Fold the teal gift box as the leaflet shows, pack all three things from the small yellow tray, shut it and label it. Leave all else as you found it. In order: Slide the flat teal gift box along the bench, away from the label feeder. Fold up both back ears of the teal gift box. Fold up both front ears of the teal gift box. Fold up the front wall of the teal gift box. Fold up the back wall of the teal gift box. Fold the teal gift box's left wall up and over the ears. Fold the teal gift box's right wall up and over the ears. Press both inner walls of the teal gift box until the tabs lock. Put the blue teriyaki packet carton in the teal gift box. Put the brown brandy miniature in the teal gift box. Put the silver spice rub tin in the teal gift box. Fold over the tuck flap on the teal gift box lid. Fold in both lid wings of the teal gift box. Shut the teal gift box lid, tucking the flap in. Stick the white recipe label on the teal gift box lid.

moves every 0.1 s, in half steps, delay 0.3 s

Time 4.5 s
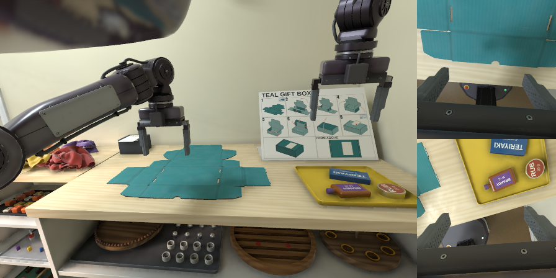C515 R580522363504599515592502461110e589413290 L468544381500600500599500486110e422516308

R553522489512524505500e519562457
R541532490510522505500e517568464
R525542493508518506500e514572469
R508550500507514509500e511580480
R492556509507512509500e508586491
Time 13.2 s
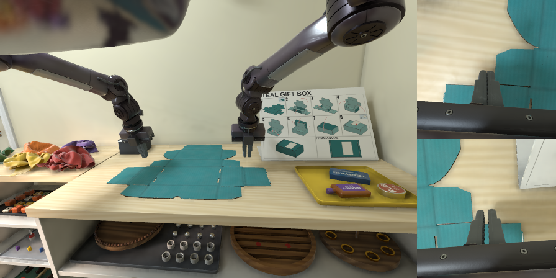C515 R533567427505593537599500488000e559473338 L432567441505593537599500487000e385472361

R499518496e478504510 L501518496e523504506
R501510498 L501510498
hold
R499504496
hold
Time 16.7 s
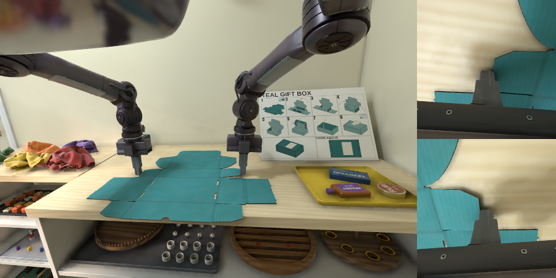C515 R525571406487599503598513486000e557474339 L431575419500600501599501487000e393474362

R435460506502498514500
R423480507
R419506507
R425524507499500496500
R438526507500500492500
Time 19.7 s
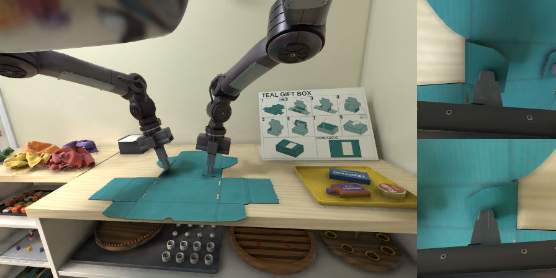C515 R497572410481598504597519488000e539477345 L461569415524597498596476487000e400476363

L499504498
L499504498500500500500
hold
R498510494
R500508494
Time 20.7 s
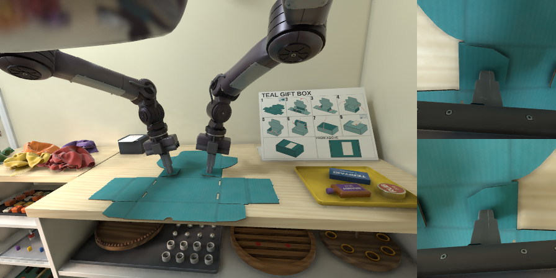C515 R497572410480598505597520488000e540477344 L462572415519598499597481487000e404476363

R565462438500500500500 L421462456500500500500
R562486410499500488500 L417486428501500512500
R550504390497500482500 L424504407503500518500
R540516378496500480500 L430516393502500520500
R533522376496500480500 L435520388502500520500
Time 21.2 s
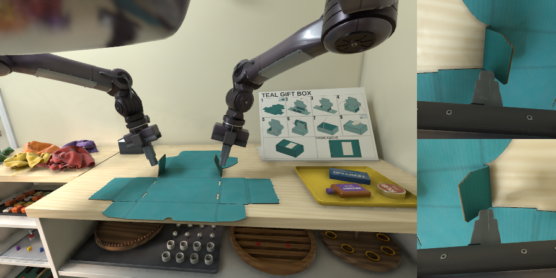C515 R510562401475597506596526488000e560475336 L448563409526597498596474487000e383473360

R530524373497500482500e542500449 L438522385503500518500e447496459
R528524378497500482500e535496455 L442524390503500518500
R520532403498500484500 L454532411501500516500
R512540432497500488500 L472540437499500513500
R505528465498500494500 L487528468500500506500
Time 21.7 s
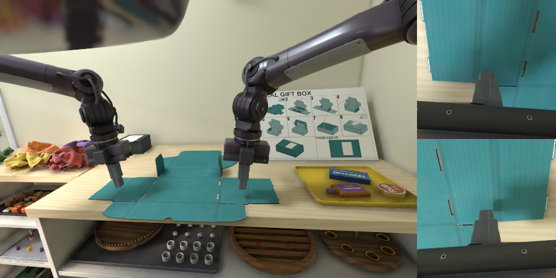C515 R521568364494600503599506487000e579475317 L427568377506600502599494487000e361473345

hold
L499500498
hold
R499500498
R496504499499500498500 L509502495
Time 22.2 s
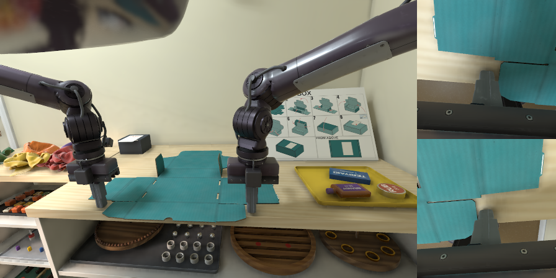C515 R522574355500600502599501487000e579477314 L424574368500600502599500487000e359475342

R487506499 L517506495
R484504501 L513506496
R484500501
R484496501
R485490500502500506500
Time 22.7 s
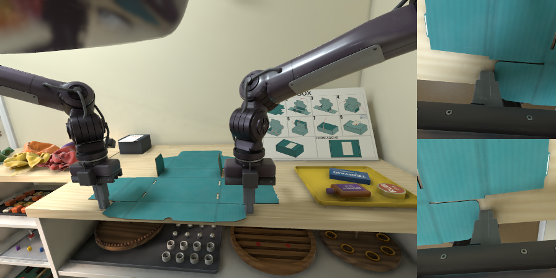C515 R521575355501600501599499487000e577478315 L426575368500600502599500487000e361476343

R485480500504500522500
R482468501505500540500 L508500498
R476460503507500546500
R468456505508500541500
R454454505504498528500
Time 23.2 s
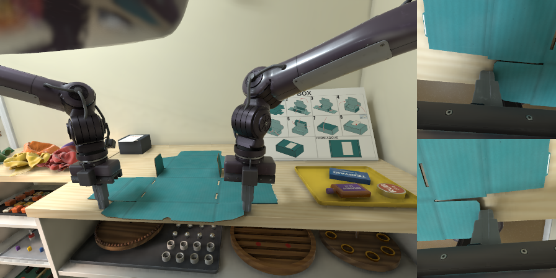C515 R519571355488599503598513487000e582476310 L425575368499600502599501487000e361476343

R438458507502500516500
R429480508
R427500508e467524545
R433516507499500496500
R440526507499500490500
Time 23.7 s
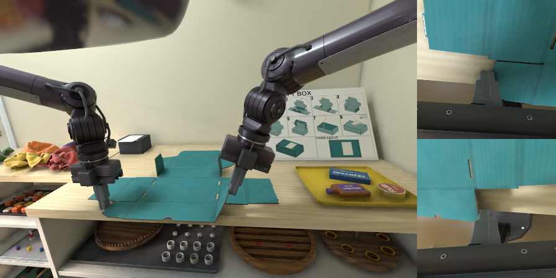C515 R507561357467594506593534488000e584474307 L426575368500600501599500487000e361476343

R453536503499500484500
R465540502498500480500
R482540501498500484500
R494534500498500492500
R501520498
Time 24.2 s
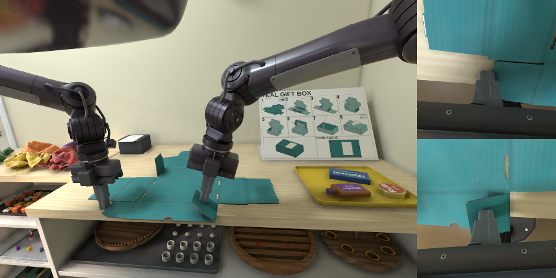C515 R493568359476597505596525487000e574481318 L426575368500600501599500487000e361476343

R501514498
hold
hold
L510500497500500500500
L515500496
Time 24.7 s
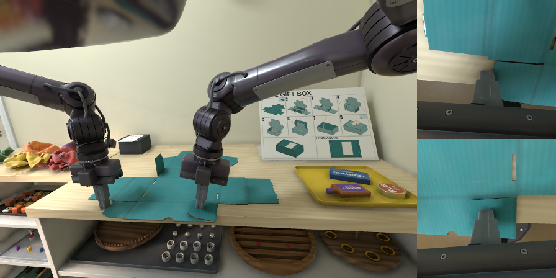C515 R491572359481598504597519487000e567485322 L426575368500600502599500487000e362476343

L515496496
L515490496498500494500
L519478495497500476500
L523464493494500456500
R499512498502500499500 L532454495495502452500
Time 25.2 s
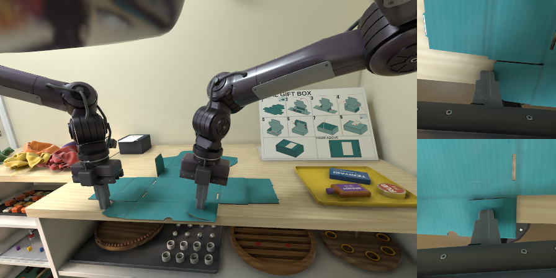C515 R491572359482598504597519487000e567485322 L426574368499600502599501487000e362477344

L542450494497502459500
L560454491497502474500
L576466489
L590492487498500494500e537526535
L588520487500500500500e551536542
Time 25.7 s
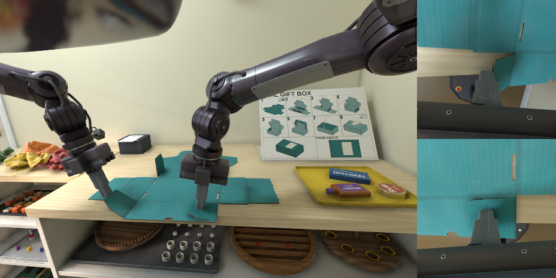C515 R491572359483598504598518487000e567485323 L431564367530595498595470488000e351470335

L571528492503500510500
L556536492502500516500
L540544493503500518500
L522546496502500516500
L507530496501500510500
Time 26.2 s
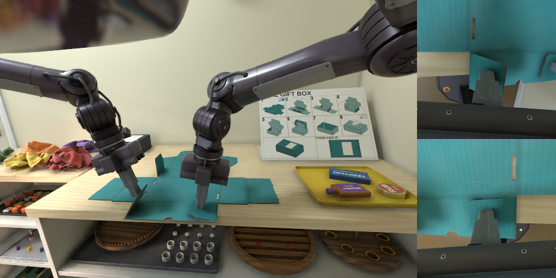C515 R491572359482598504597519487000e567485323 L453567364527596498596473488000e366479345

L501510498501500504500
hold
hold
R512486513503500497540
R526464532508500491540
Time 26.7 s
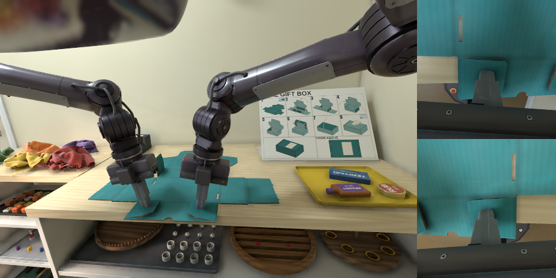C515 R491572359482598504597519487000e567485323 L456573364519598500597481488000e373483348

R537462558516502483540 L499504498
R542480573521502477540e488478530 L499502498
R544494587520502476540e477480538 L498492499499500496500
R543500594518500474540 L491478498500500492500
R536500581514500475540 L480464502500500485500
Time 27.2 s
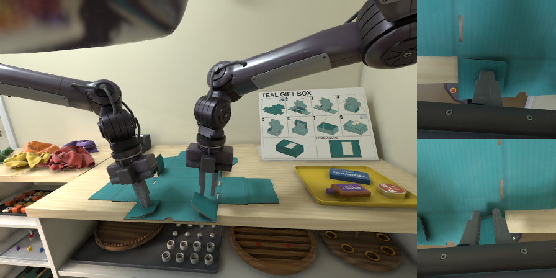C515 R498567371494599514599508488032e566481327 L456572364519598499597481488000e373483348

R528498561511500480540 L466458499499500484500
R515498531507500490535 L450464485505498490500
R504500507 L441478469513498501500
R501502498504500499500 L454498455521496507500
R501506496506500500500 L473516443527494507500
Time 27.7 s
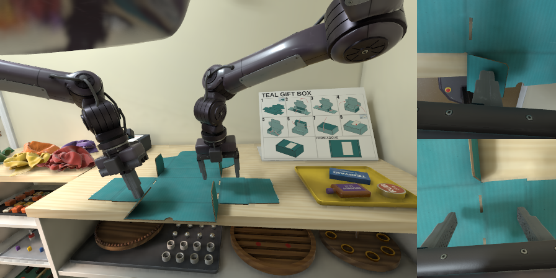C515 R507567391512596526599491488104e560478334 L448564363529596500595472488000e360477342

R501510498508500500500 L494528443530494504500e479504464
R501510498 L513532451530494504500e495518474
R501508498504498499500 L532534468531494508500
R501508498 L553534483531494514500
R501510498 L555532490528496517500
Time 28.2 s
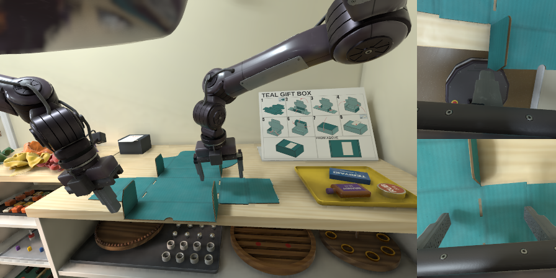C515 R507569391513595530599491487110e560479333 L443568350523594525597480487000e352476331

R502512499 L548528493521498515500
R504514499 L530522502515498508500
R503516497 L512518505
R505520496 L501516504
R507526496 L499514504
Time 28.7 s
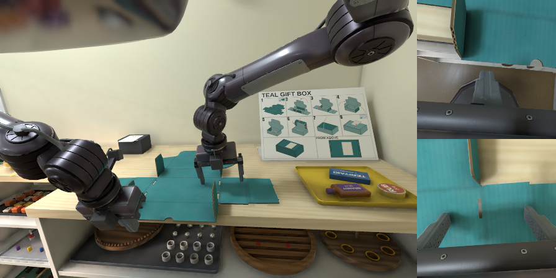C515 R507572391512594531599491488110e560480332 L454577348510589545599495487000e369489340

R507528496 L502508506
L501504504
hold
hold
R507524496497502490500
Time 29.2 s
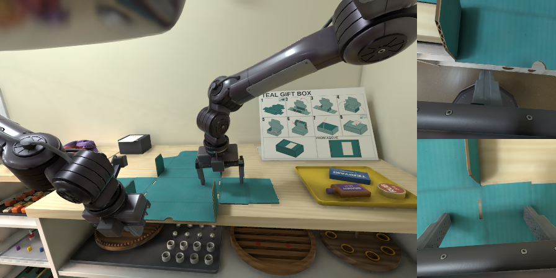C515 R507572391509594533599495488109e562480331 L455580349511588546599495487000e371490340

hold
R507524496 L501500502
L499500504
hold
hold
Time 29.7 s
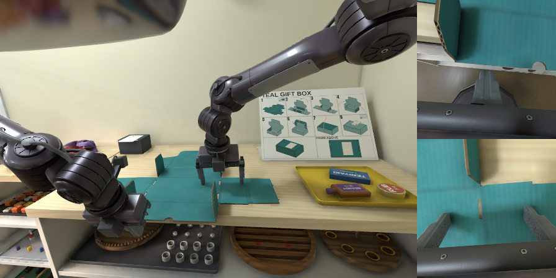C515 R507573391508594533599496488109e562480331 L455580349511588546599495487000e371490340

L507498509500498500500
L511496518500496500500
L508486512498496501500
L504474505
R507524496 L501466504494500502500
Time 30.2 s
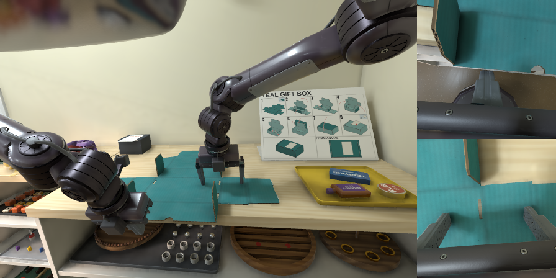C515 R507573391508594532599496488109e563480331 L456579351510588546599495489000e371491338

L502462506490500501500e476522444
L503462510487500499500e483530434
L504462515488500501500
L506460521490502501500
L504464522490502501500
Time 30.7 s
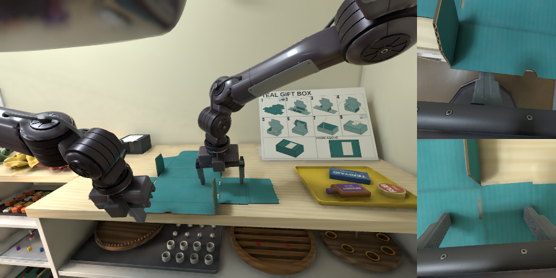C515 R507573391508594533599496488110e562480331 L457572351509591541599495490000e366494330

L502470522488500501500
L499472527487500504500
L497472534487500504500
L498480538487498504500
L502486537488498503500
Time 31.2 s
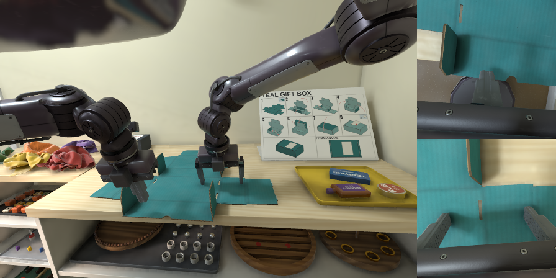C515 R507573391508594533599496488110e562480331 L458562357509595530599494489000e375509305

L504490536490500501500
R510524493497500488500 L503494532492500500500
R509524493507500488500 L502498520494500502500
R509522493518500484500
R508522491525498485500e502500499 L501498502
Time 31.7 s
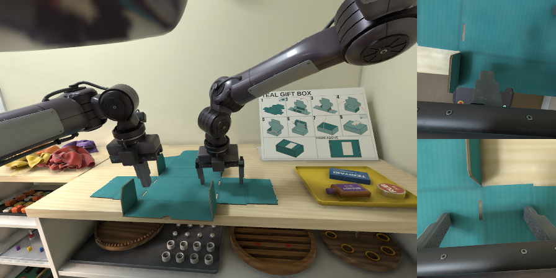C515 R507573391507594533599496488110e562480331 L458558367507598517599494490000e413518288

R508522491525498485500
R508522491515498485500
hold
R509524493
hold
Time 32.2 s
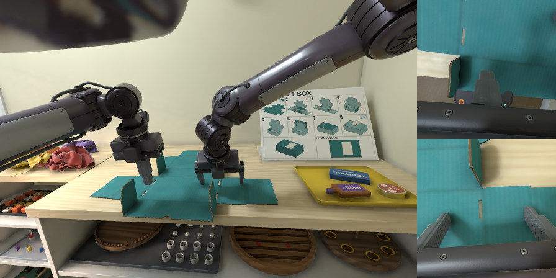C515 R507572391510584553599497487110e567478329 L458558368506598516599495490000e415518289

L499500498502500499500
R509524493488500489500 L500502492508502498500
R509526493481500491500 L499504484516502498500
R509526493476500490500 L500506477520502496500
R509526493476502490500 L501508473519504495500e345466577
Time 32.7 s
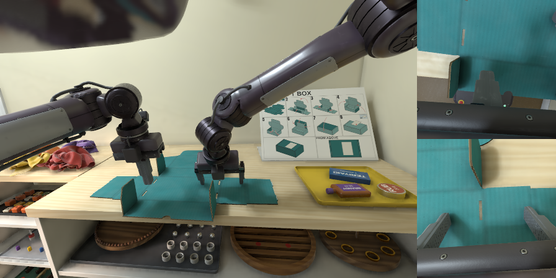C515 R507572391510585552599496487110e567478329 L458558368507598519599495489000e411518289

R509526493481502491500 L501512475515504494500e360448592
R510526493485502490500 L502512479513502496500e387438593
R510526493487502489500 L503512480515502496500e412430592
R510526493487502489500 L500512479515502496500e432428590
R510526493487500491500 L503514480513502496500e461434588
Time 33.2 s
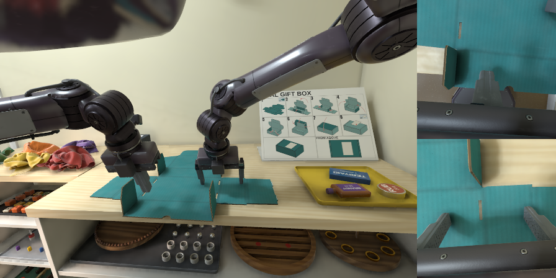C515 R507572391509592539599496488110e564480330 L459560361511593535599494486000e374508309

L502516485513500496500e485440587
L502518487513500496500e508450585
L502520485513500496500e525458580
R510524491494502487500 L502520485514498498500
L499520484512498499500
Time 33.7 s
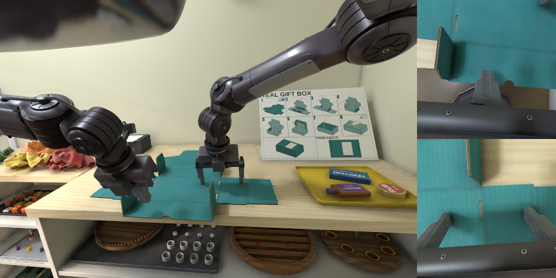C515 R507573391507594533599497488110e563480330 L459564357513588547599493485000e365493329

L502520485512500499500
L502522485514500498500e580490554
L502520485514500498500e587500542
L500520485514498498500e584520518
R509524493497500488500 L502524491514498498500e570542490
